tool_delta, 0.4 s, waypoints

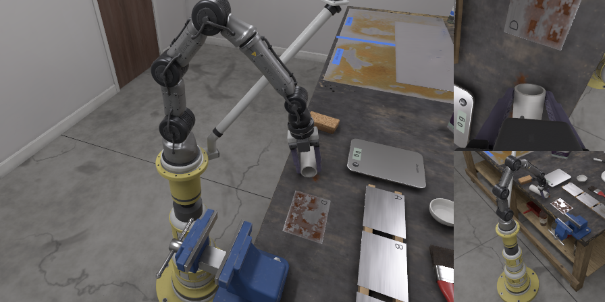R 247 636 663, 29 96 -5, -94 29 17, 49. Camera 663, 0 65 76, 100 0 0

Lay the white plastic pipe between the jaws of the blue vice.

R505495477500500500490
